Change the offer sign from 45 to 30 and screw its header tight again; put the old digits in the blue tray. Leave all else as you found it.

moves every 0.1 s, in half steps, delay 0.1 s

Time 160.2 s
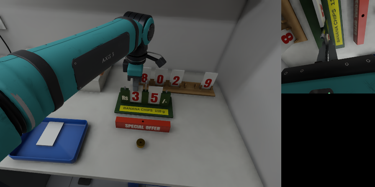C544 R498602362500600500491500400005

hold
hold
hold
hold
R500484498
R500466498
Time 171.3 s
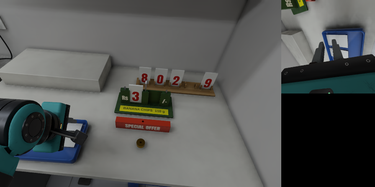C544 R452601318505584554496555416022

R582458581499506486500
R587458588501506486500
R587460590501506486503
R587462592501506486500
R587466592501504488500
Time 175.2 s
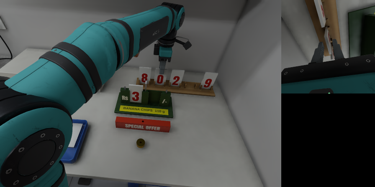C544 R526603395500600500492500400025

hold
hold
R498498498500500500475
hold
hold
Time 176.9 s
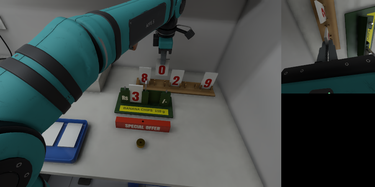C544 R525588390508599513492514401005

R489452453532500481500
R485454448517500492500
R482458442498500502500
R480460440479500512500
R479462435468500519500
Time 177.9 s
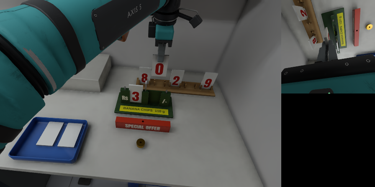C544 R518570364503600506491506401005

R496494485
hold
hold
hold
R498508498
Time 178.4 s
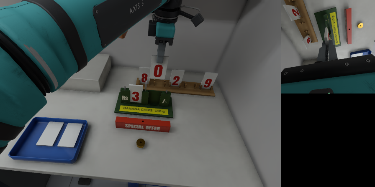C544 R517568361500600500492500400005

R498524498
R498546498
R498562498
R496562498
R496554498
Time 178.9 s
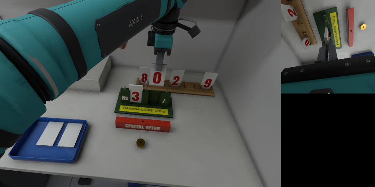C544 R517578361500600500492500400005

R498540498
R498538498
R498544498500502500500
R498558498
R498566498
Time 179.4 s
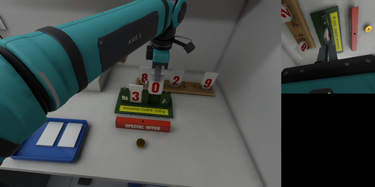C544 R517589360500600500491500400005

R498566498
R498550498
R498532498
R498514498
hold
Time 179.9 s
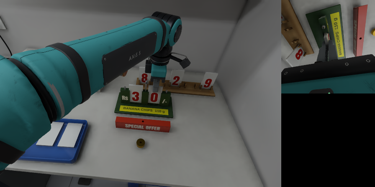C544 R517601360500600500491500400005

hold
hold
R498498500500500500521
hold
hold
hold
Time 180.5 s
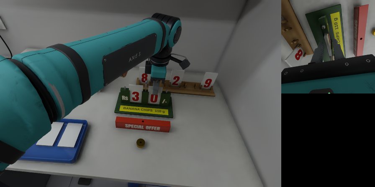C544 R517602361500600500491500400026

hold
hold
R500496498
R500484498
R498466498
R496440496
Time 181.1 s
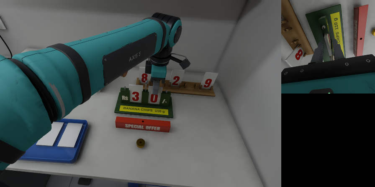C544 R517601361500600500491500400026

R495424491500500500503
R488426477
R480446458500500500508
R471478431
R463508414500500500508
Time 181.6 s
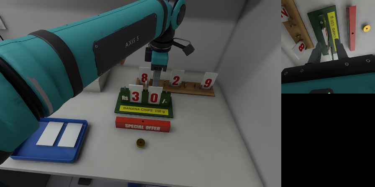C544 R516588358500600500491500400037

R459542409
R461566415
R469586430
R476590443
R484574462500498500500
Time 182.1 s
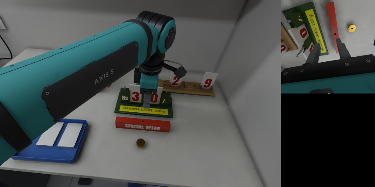C544 R507597338500600500491500400045

R490550477
R495524489
hold
hold
hold
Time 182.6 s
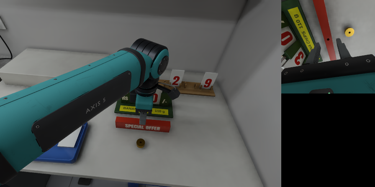C544 R505609333500600500492500400045

R498514498
R500530498
R500550498
R500556498
R498550498
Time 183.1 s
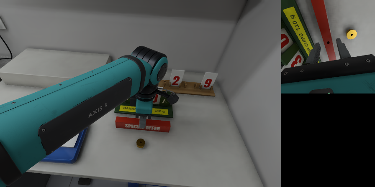C544 R505614333500600500492500400045

R498532498
R498514498
hold
hold
R500498498500500500469
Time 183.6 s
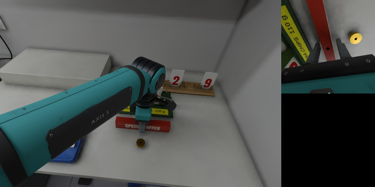C544 R505621333500600500492500400045

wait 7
R500500500
hold
hold
R500484498
R500466502
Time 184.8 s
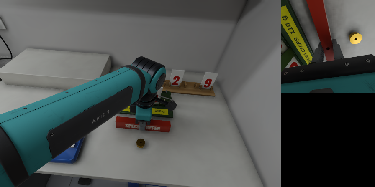C544 R505621333500600500492500400024

R500438516
R502416534
R505402551
R506396559
R505396565
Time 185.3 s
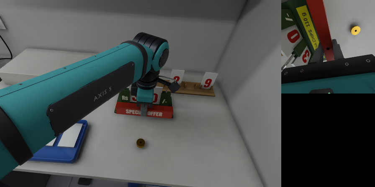C544 R505607339500600500492500400024

R504400571
R506412575
R506426575
R506456561
R503482545
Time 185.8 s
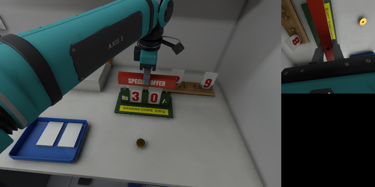C544 R507586355500600500492500400024

R502496522
hold
hold
R498498498
hold
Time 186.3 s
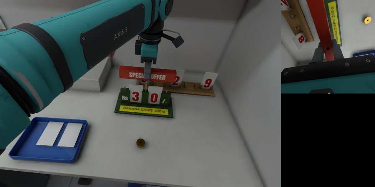C544 R508584361500600500492500400024

hold
R498502498
R498510498
R498520498
R498526498
R498530498
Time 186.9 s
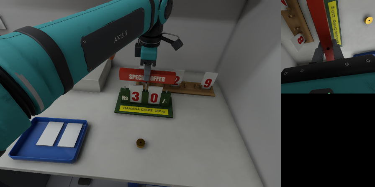C544 R507587361500600500492500400024

R498532500
R498534498
R498534498
R498532498
R498530498
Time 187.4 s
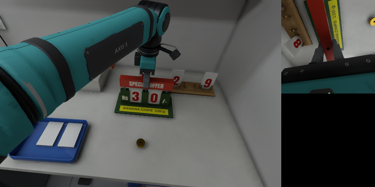C544 R507595361500600500492500400024

R498522500
R498514498
R498506498
hold
hold
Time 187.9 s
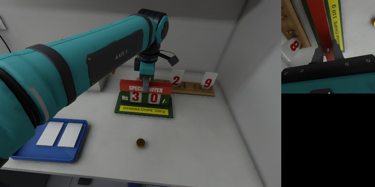C544 R507600361500600500492500400024

R500500498500502500516
hold
hold
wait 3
R498480500
R498460498
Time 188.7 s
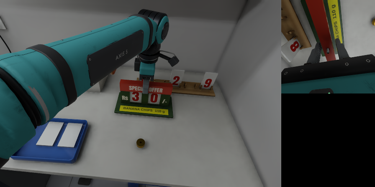C544 R507600361500600500491500400040

R498432496
R499420490
R497428474
R495454451500500500503
R490492421
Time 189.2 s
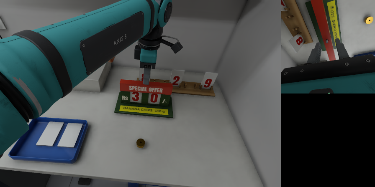C544 R507587360500600500491500400040

R489524398500502500500
R488552388500502498503
R490566388500504498505
R489576394
R489582400498504500500
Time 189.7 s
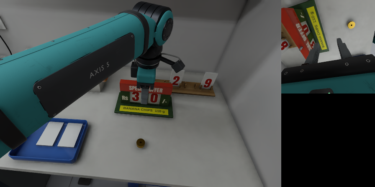C544 R505593338500600501490501401048

R490586406
R493584415
R493568435
R495548457500502500500
R498524478
